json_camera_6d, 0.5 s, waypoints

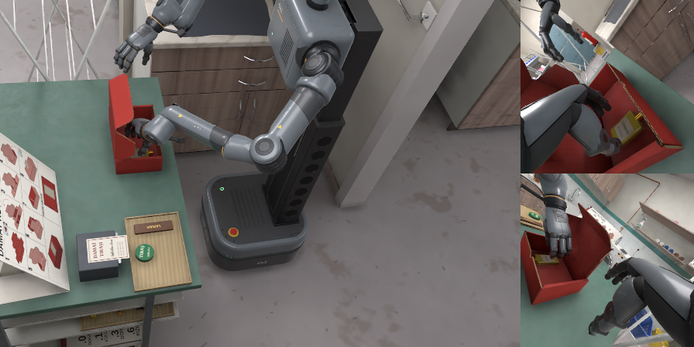R -431 -375 1933, -39 71 58, -54 34 -77, 84, tips 17 -3 124, 28 96 125, 6 97 125, -17 97 121. L -403 -101 1872, -44 57 69, 28 82 -50, 55, tips 17 -11 123, 27 -82 125, 6 -83 124, -16 -83 121. Base. Camera 1580, 20 -57 -79
{"right": {"position": [-0.431, -0.375, 1.933], "rotation": [0.747, 0.615, -0.251, -0.537, 0.336, -0.773], "gripper": 0.084, "thumb": [0.017, -0.003, 0.124], "index": [0.028, 0.096, 0.125], "middle": [0.006, 0.097, 0.125], "ring": [-0.017, 0.097, 0.121]}, "left": {"position": [-0.403, -0.101, 1.872], "rotation": [0.851, 0.023, 0.525, 0.284, 0.820, -0.496], "gripper": 0.055, "thumb": [0.017, -0.011, 0.123], "index": [0.027, -0.082, 0.125], "middle": [0.006, -0.083, 0.124], "ring": [-0.016, -0.083, 0.121]}, "base": [0.000, 0.000, 0.000]}

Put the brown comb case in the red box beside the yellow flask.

{"right": {"position": [-0.430, -0.375, 1.933], "rotation": [0.747, 0.616, -0.251, -0.537, 0.336, -0.773], "gripper": 0.084, "thumb": [0.017, -0.003, 0.124], "index": [0.028, 0.096, 0.125], "middle": [0.006, 0.097, 0.125], "ring": [-0.017, 0.097, 0.121]}, "left": {"position": [-0.351, -0.111, 1.837], "rotation": [0.879, -0.012, 0.477, 0.288, 0.810, -0.511], "gripper": 0.055, "thumb": [0.016, -0.010, 0.123], "index": [0.027, -0.084, 0.125], "middle": [0.006, -0.083, 0.124], "ring": [-0.016, -0.083, 0.121]}, "base": [0.000, 0.000, 0.001]}
